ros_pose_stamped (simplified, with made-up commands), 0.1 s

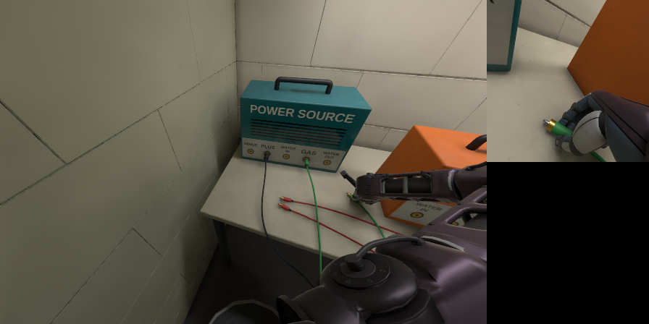R 247 -604 814, 19 -3 -98, -12 -99 0, 10, tips 12 28 105, 20 50 106, 5 51 105, -8 34 52, -18 34 47. Base. Head -28 43. Camera 123 -42 1361, 65 -34 -68, -46 -89 0
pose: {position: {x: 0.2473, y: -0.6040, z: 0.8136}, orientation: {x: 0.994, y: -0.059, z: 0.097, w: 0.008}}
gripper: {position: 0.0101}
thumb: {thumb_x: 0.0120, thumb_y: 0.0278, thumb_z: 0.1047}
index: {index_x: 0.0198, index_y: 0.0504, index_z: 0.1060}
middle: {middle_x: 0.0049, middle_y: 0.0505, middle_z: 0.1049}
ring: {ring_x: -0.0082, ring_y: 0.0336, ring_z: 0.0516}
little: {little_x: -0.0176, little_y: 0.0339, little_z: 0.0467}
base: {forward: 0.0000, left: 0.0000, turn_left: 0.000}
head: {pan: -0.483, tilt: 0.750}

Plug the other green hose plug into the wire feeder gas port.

pose: {position: {x: 0.2440, y: -0.6023, z: 0.8229}, orientation: {x: 0.994, y: -0.059, z: 0.096, w: 0.008}}
gripper: {position: 0.0000}
thumb: {thumb_x: 0.0154, thumb_y: 0.0502, thumb_z: 0.0959}
index: {index_x: 0.0174, index_y: 0.0372, index_z: 0.1009}
middle: {middle_x: 0.0044, middle_y: 0.0405, middle_z: 0.1010}
ring: {ring_x: -0.0082, ring_y: 0.0334, ring_z: 0.0507}
little: {little_x: -0.0176, little_y: 0.0333, little_z: 0.0454}
base: {forward: 0.0001, left: -0.0001, turn_left: 0.000}
